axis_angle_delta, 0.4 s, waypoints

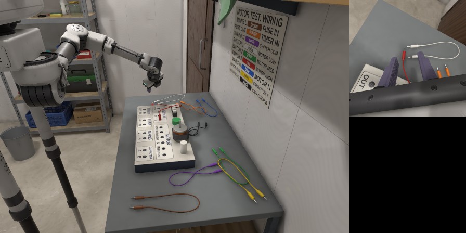R 591 489 139, -8 63 -78, 78 53 34, 40. Base. Camera 583 -718 636, 10 86 -50, 99 -12 -1

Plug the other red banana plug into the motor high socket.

position: 0.4 2.6 -6.0; rotation: -0.07 0.74 -0.67 27.2
